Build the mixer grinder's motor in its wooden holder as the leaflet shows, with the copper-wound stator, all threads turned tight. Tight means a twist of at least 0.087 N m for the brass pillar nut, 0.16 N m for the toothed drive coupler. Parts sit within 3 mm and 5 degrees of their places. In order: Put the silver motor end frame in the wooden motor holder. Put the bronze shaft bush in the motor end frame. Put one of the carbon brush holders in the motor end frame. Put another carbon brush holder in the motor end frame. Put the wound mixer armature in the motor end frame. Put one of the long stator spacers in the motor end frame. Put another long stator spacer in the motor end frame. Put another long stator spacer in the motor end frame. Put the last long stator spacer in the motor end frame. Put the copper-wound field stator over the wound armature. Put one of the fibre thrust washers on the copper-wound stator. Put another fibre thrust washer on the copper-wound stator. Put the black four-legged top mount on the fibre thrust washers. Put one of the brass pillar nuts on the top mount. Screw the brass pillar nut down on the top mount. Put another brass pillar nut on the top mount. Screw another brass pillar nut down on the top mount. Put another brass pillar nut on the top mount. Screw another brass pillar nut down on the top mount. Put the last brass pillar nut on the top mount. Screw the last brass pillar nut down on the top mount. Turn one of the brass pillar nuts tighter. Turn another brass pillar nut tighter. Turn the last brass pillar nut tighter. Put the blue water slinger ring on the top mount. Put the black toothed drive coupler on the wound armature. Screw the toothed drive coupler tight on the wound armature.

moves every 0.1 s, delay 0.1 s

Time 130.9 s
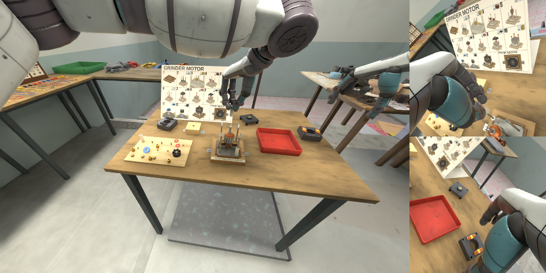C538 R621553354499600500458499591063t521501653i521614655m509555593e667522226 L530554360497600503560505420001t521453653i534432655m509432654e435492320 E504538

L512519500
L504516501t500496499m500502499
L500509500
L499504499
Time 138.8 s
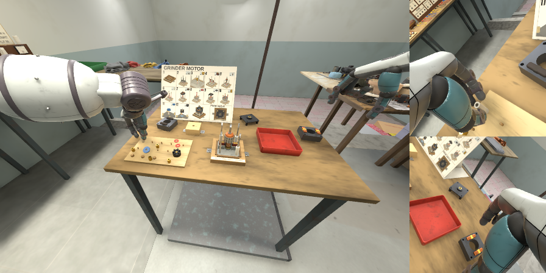C538 R621553354499600500458499591063t521501653i521614655m509555593e667522226 L429593369500600500579500439013t521458653i534425654m509425654e356520288 E504538

Lt500497500i500504500m500504500
Lt500497500i500504500m500504500
Lt500497500i500504500m500504500
Lt500496500i500504500m500505500
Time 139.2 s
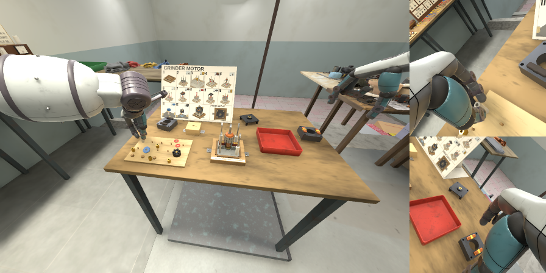C538 R621553354499600500458499591063t521501653i521614655m509555593e667522226 L429593369500600500579500439005t521455653i534430654m509430654e356520288 E504538

Lt500501500i500505500m501500500
Lt500499500i500501500m500500499
Lt501495498i499501499m500502498
Lt501493498
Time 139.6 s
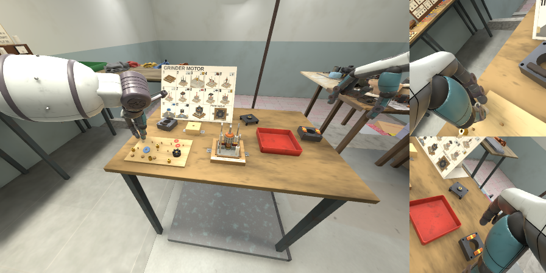C538 R621553354499600500458499591063t521501653i521614655m509555593e667522226 L429593369500600500579500439004t521456653i534433655m509431654e356520288 E504538

Lt501495498
Lt500496499i500502499
hold
hold
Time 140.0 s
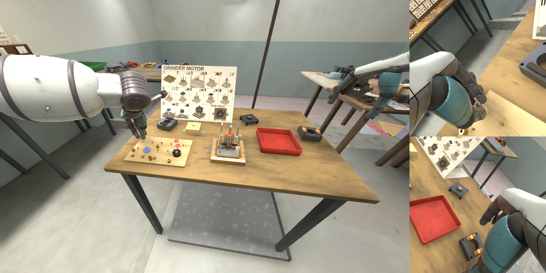C538 R621553354499600500458499591063t521501653i521614655m509555593e667522226 L429593369500600500579500439002t522454653i534432654m509431654e356520288 E504538

L500492500e501493499
L501483499
L509471498500500501500
L518466495
